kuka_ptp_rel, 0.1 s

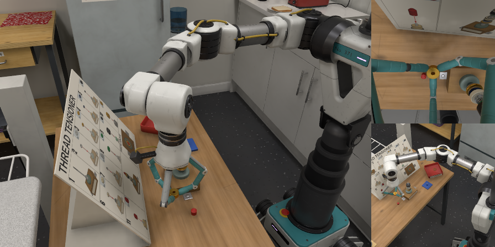R joints 99 9 -92 55 -87 90 -6, 663 50 33, 0 0 -100, -62 -79 0, 20, tips 0 -16 166, 14 8 166, -15 9 167. Torso joints 272. Camera 867 518 640, -36 -73 -58, -90 44 1

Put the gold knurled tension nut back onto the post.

PTP_REL {A1 0.98, A2 0.29, A3 0.43, A4 0.30, A5 0.46, A6 1.03, A7 0.08}
GRIP(5.1)
